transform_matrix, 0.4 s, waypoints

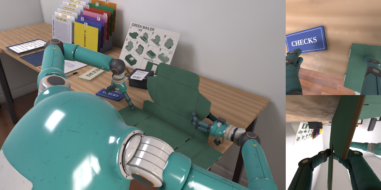R 511 -116 871, 1 100 0, -100 1 -5, 0, tips 0 -12 144, 12 4 145, -12 1 143. L 480 312 791, 22 24 -95, 4 -97 -23, 126, tips 0 88 138, 12 -85 140, -12 -85 140. Base. Camera -272 -544 1487, 63 58 -51, 68 -74 0
right matrix: 0.049 -0.999 0.006 0.511 0.000 0.006 1.000 -0.116 -0.999 -0.049 0.000 0.871; gripper: 0.000; thumb: 0.000 -0.012 0.144; index: 0.012 0.004 0.145; middle: -0.012 0.001 0.143
left matrix: 0.975 0.040 0.218 0.480 -0.012 -0.972 0.236 0.312 0.221 -0.233 -0.947 0.791; gripper: 0.126; thumb: 0.000 0.088 0.138; index: 0.012 -0.085 0.140; middle: -0.012 -0.085 0.140
base: 0.000 0.000 0.000

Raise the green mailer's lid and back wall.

right matrix: -0.301 -0.954 0.014 0.554 0.007 0.012 1.000 -0.117 -0.954 0.301 0.003 0.869; thumb: 0.000 0.006 0.135; index: 0.012 -0.009 0.138; middle: -0.012 -0.010 0.138
left matrix: 0.976 0.038 0.212 0.480 -0.019 -0.965 0.261 0.313 0.215 -0.259 -0.942 0.787; thumb: 0.000 0.082 0.141; index: 0.012 -0.085 0.141; middle: -0.012 -0.084 0.141
